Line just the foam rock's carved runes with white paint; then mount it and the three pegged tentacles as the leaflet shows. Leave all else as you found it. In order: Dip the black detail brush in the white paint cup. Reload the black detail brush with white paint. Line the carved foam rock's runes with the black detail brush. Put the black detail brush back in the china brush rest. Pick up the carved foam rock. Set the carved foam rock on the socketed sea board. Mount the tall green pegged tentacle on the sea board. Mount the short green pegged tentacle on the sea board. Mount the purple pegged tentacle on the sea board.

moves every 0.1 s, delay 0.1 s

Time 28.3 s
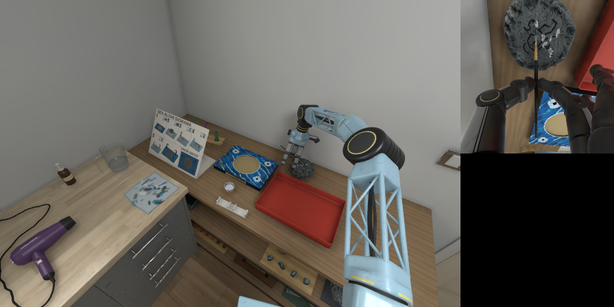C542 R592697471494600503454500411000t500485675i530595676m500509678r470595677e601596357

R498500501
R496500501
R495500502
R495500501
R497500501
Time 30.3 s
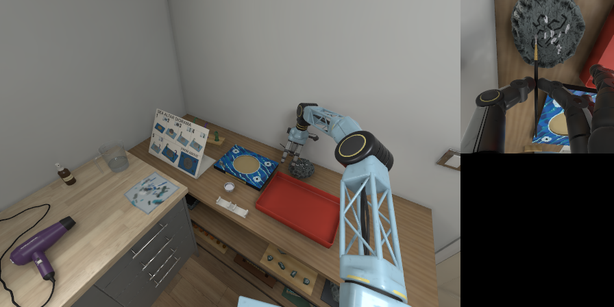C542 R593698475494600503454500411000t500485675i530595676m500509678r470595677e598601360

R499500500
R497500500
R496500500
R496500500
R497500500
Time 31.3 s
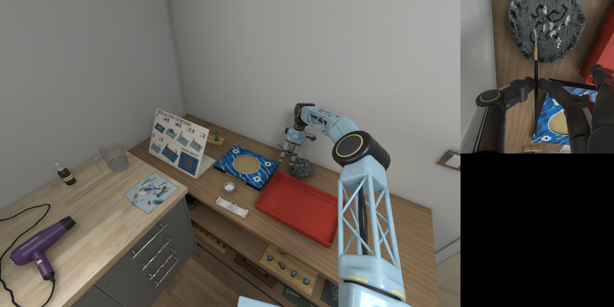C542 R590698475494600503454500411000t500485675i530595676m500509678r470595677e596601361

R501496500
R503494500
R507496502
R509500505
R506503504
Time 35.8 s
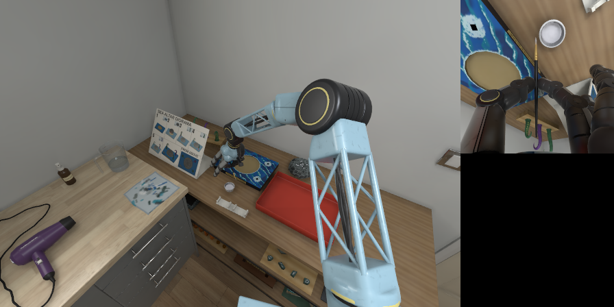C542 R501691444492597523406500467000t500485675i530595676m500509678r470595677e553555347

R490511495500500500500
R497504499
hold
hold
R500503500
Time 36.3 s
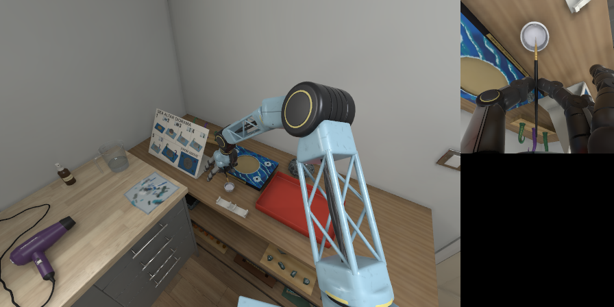C542 R492697440493597524405500469000t500485675i530595676m500509678r470595677e547557348

R501507500
R501511500
R501514500
R501516500
R502516500
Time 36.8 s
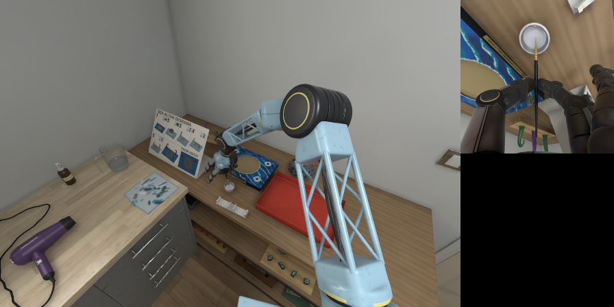C542 R493701440493597524405500469000t500485675i530595676m500509678r470595677e546559349

R501513500
R501509500
hold
hold
hold
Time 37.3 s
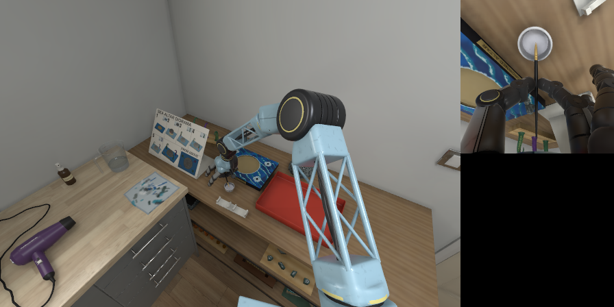C542 R493707440493597524405500469000t500485675i530595676m500509678r470595677e546562351

hold
R500500500
hold
hold
R500489500
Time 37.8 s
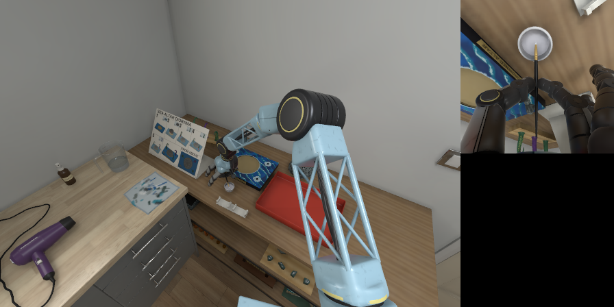C542 R493707440493597524405500469000t500485675i530595676m500509678r470595677e545562351

R501477499500501500500
R507467494500505500500
R514468489499511500500
R525478485499518500500
R534489483498524500500
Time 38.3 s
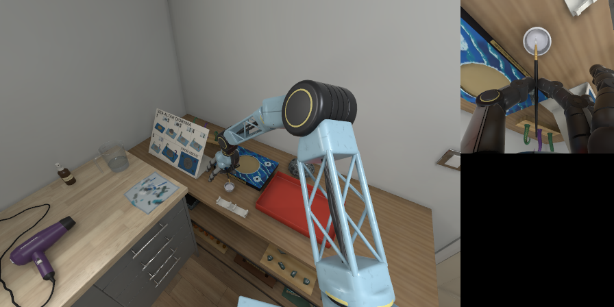C542 R496696438494597524403500476000t500485675i530595676m500509678r470595677e547554346

R542496485498528500500
R545497489498529499500
R547498491498529499500
R547499493498528500500t500512495m500482491
R549499494498528500500
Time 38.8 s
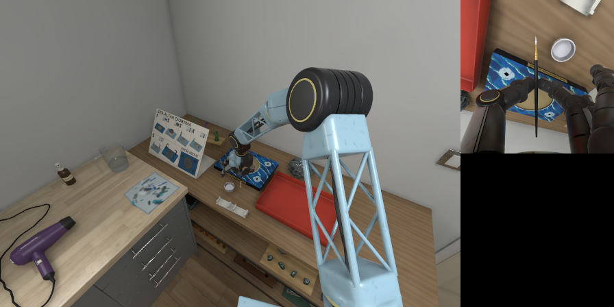C542 R514693432504597522402500518000t500485675i530595676m500509678r470595677e545545338

R549499495498528500500
R547499496498529500500
R546500497499529500500
R546500497499528500500
R544500496499528501500
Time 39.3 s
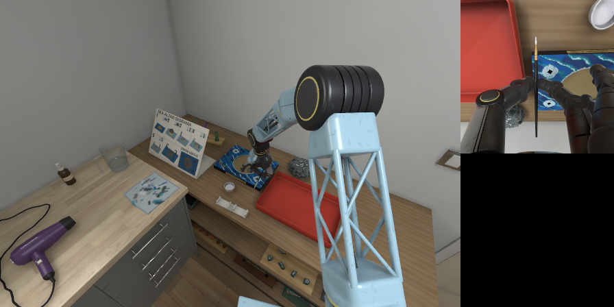C542 R542692428513598514427500568000t500485675i530595676m500509678r470595677e548543337

R543500496499528501500
R542500496499528501500
R540501495499528501500
R539501495499528501500
R537501496499528501500
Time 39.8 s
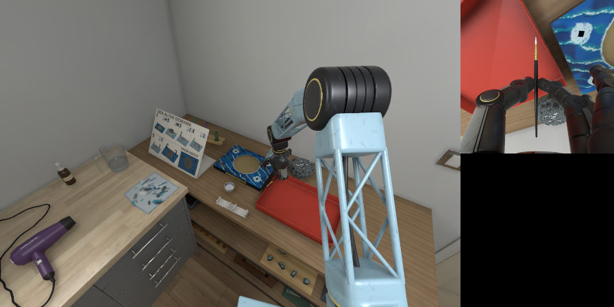C542 R564692426516599505469500595000t500485675i530595676m500509678r470595677e552544338

R535501497500528501500
R532501497500528501500
R530501497500528501500
R528501498500528501500
R527502499500528501500
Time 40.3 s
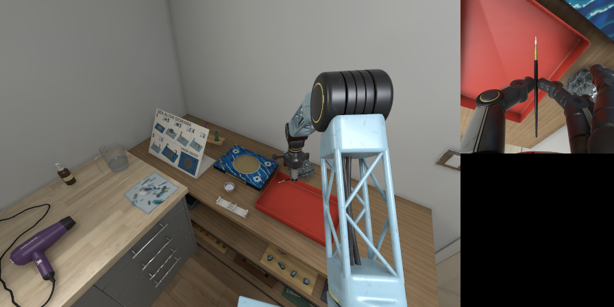C542 R581693424514599497520500598000t500485675i530595676m500509678r470595677e556547340

R524501501501528501500
R523501502501528501500
R520502503501528501500
R518502505501528501500
R515502507501528501500
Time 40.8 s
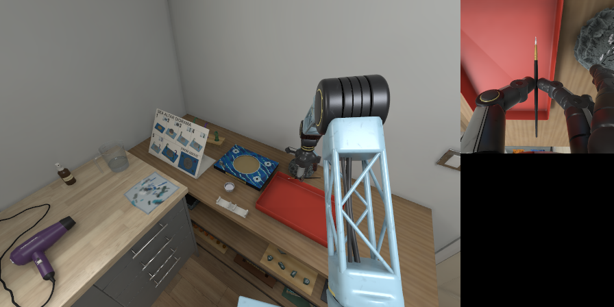C542 R593694424509599493565500576000t500485675i530595676m500509678r470595677e560551344

R514501509502528501500
R513503512502527501500
R514503518501526500500
R518502528501519500500
R521502536501511500500
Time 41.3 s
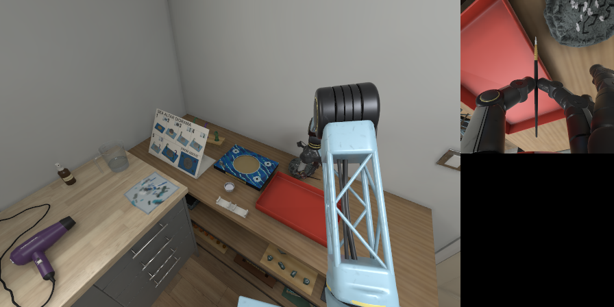C542 R601695430503600492594500535000t500485675i530595676m500509678r470595677e562558349

R521502535501505500500
R515502528
R507501516
hold
hold
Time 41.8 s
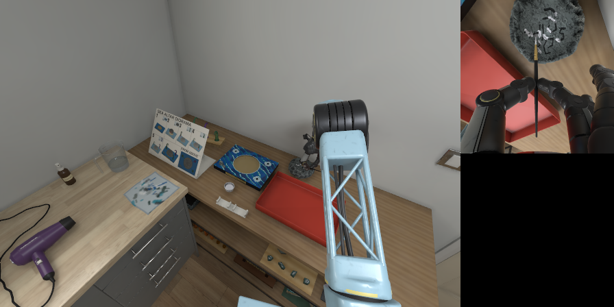C542 R609696444502600492597500525000t500485675i530595676m500509678r470595677e567571356

hold
hold
R498501501
R497501501
R497501501
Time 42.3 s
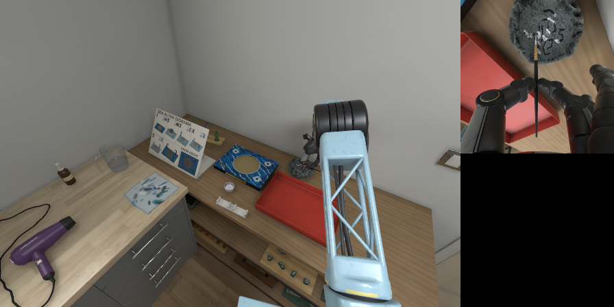C542 R609696444502600492597500525000t500485675i530595676m500509678r470595677e567571356

hold
R501500500
hold
hold
hold
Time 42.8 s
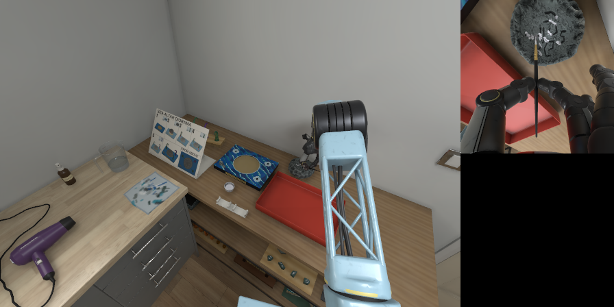C542 R608696445502600492597500525000t500485675i530595676m500509678r470595677e567572356

R500502498
R501504497
hold
hold
hold
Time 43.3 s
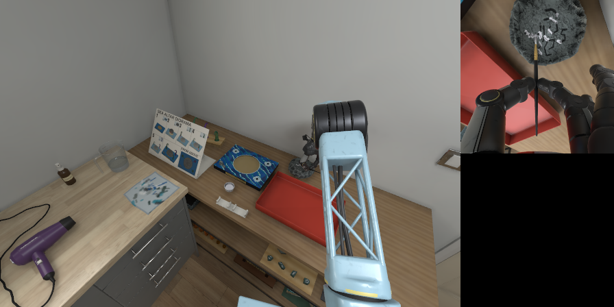C542 R609698444502600492597500525000t500485675i530595676m500509678r470595677e567571356

hold
hold
R501500499
R501500498
R502500496
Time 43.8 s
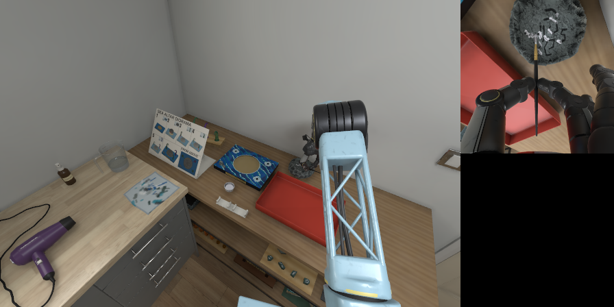C542 R609698444502600493597500525000t500485675i530595676m500509678r470595677e567571356

R502500496
hold
R501499499
R500496501
R499494504
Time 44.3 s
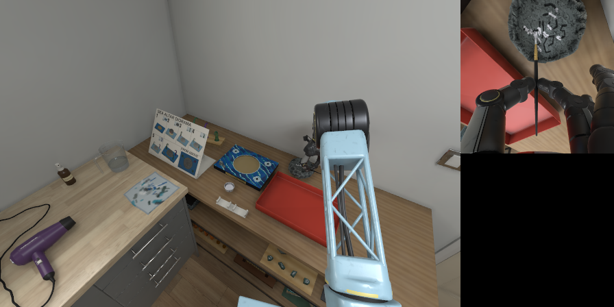C542 R609697443502600493597500525000t500485675i530595676m500509678r470595677e567570356

R499495512
R499499519499501500500
R500502515
R500504506500500500500
R501503499
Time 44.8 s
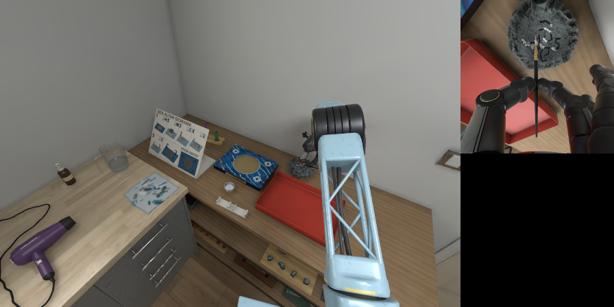C542 R609696448502600492597500525000t500485675i530595676m500509678r470595677e568575358

R500503498
R500503498
R500501499
R501500498
R502500497
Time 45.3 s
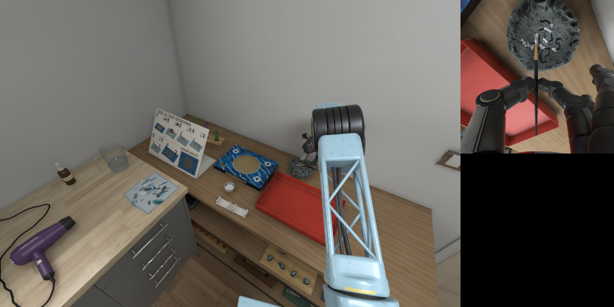C542 R609698448502600492597500525000t500485675i530595676m500509678r470595677e568575358

R502500496
R501499496
hold
R500499499
R500496501
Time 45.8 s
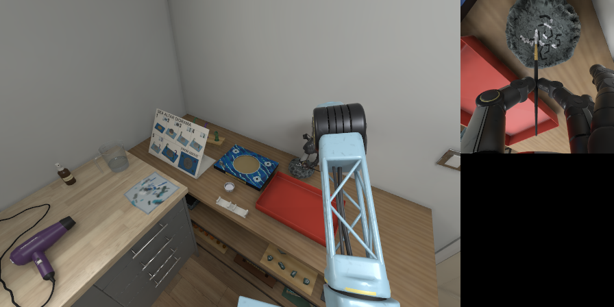C542 R610698447502600492597500525000t500485675i530595676m500509678r470595677e568574358

R500494503
R501495506
R502500508
R502503505
R501504501
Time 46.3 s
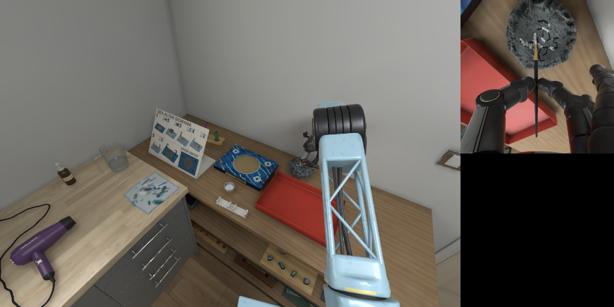C542 R610696449502600492597500525000t500485675i530595676m500509678r470595677e569575358

R500503498
R500503498
hold
hold
R501500498
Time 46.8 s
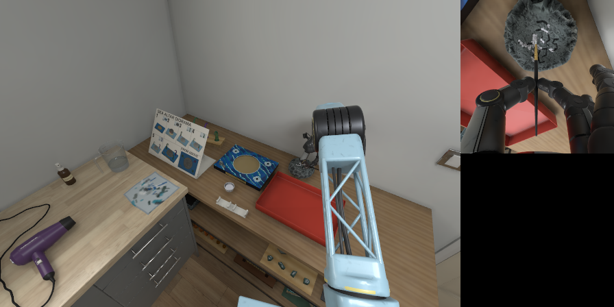C542 R610698448502600492597500525000t500485675i530595676m500509678r470595677e569576358

R502500497
R502500496
R502499496m500481490
R502499496
R502499497
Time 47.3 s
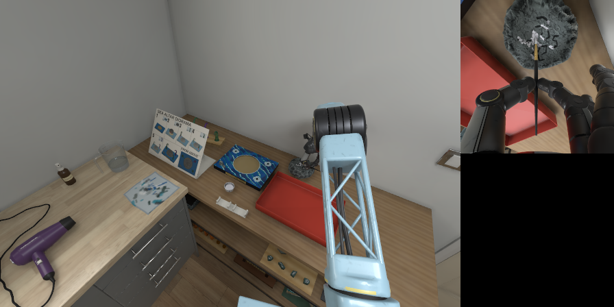C542 R611698447502600492597500525000t500485675i530595676m500509678r470595677e569575358

R502500497
R502500496
R502500496
R501500496
hold
